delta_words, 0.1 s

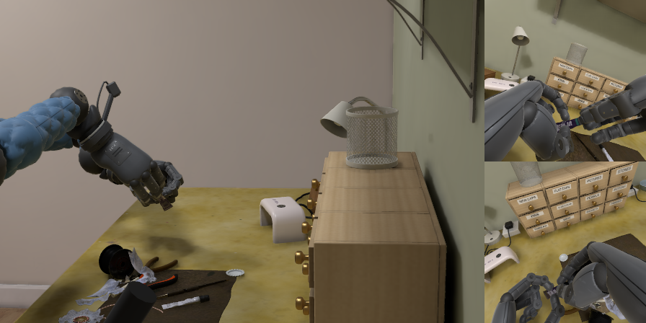R -181 366 1392, 25 73 63, 70 31 -64, 0, tips 18 40 122, 24 55 124, 6 55 125, -13 50 121. L -164 402 1416, 29 47 -83, -96 19 -22, 1, tips 16 -32 108, 25 -55 109, 6 -45 63, -14 -43 56. Camera 1303, -1 23 97, 100 3 0

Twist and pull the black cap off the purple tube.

R left 2 near 1 tipnear 3 ccw 9 tipright 8t502524489i499485494m500491496r500500500 L right 1 tipaway 3 cw 6 tipleft 5 close 1t506479488i499516488m500500501r500500500
